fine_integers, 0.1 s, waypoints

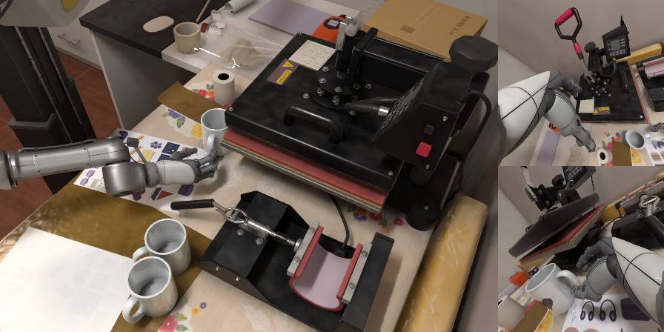R 417 -210 78, 35 86 -37, 93 -35 8, 40, tips 14 23 134, 25 79 135, 6 79 135, -11 79 131. L 484 -65 583, 0 0 -100, -100 0 0, 104, tips 9 10 133, 25 -112 135, 6 -113 135, -11 -113 131. Camera 584 -931 886, -4 65 -76, 100 6 0
41725,-20958,7824,-17729,-13022,-12771,3994,1399,2266,13407,2473,7882,13532,639,7879,13511,-1125,7918,13137,48361,-6457,58315,22217,-22204,-33,10370,877,987,13310,2493,-11248,13484,648,-11252,13532,-1139,-11307,13135

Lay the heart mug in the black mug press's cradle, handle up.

41990,-20646,7632,-17769,-13050,-12766,3636,1499,2566,13407,2473,7582,13532,639,7579,13511,-1125,7518,13137,48334,-6483,58233,22223,-22198,-10,10370,877,987,13311,2493,-11248,13484,648,-11251,13532,-1139,-11307,13135
